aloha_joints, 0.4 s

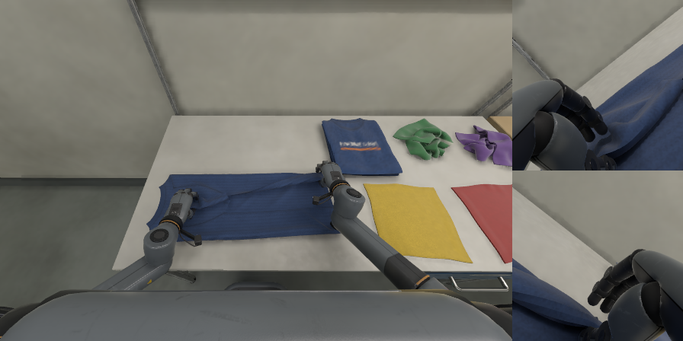R joints -7 39 -30 95 -38 -25 80, 553 -262 853, 44 0 -90, 90 -1 44, 28, tips 17 25 123, 25 68 125, 6 71 125, -15 73 122. L joints -21 51 -38 111 -56 -34 101, 427 231 855, 42 -1 -91, -91 0 -42, 28, tips 17 -26 123, 25 -69 125, 6 -72 125, -15 -73 122. Torso joints 763. Base. Head 0 55. Camera 122 0 1507, 57 0 -82, 0 -100 0
[-0.372, 0.896, -0.662, 1.935, -0.983, -0.592, 1.765, 0.29, 0.017, -0.026, 0.123, 0.025, -0.069, 0.125, 0.006, -0.072, 0.125, -0.015, -0.073, 0.122, -0.118, 0.673, -0.529, 1.657, -0.664, -0.442, 1.396, 0.29, 0.017, 0.025, 0.123, 0.025, 0.068, 0.125, 0.006, 0.071, 0.125, -0.015, 0.073, 0.122, 0.763, 0.000, 0.000, 0.000, -0.001, 0.959]

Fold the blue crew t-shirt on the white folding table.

[-0.330, 0.956, -0.707, 2.012, -0.759, -0.665, 1.615, 0.46, 0.017, -0.016, 0.123, 0.026, -0.077, 0.125, 0.006, -0.077, 0.124, -0.015, -0.077, 0.121, -0.050, 0.794, -0.631, 1.733, -0.446, -0.562, 1.332, 0.46, 0.017, 0.016, 0.123, 0.026, 0.078, 0.124, 0.006, 0.077, 0.125, -0.015, 0.077, 0.121, 0.763, 0.000, 0.000, 0.000, 0.000, 0.959]
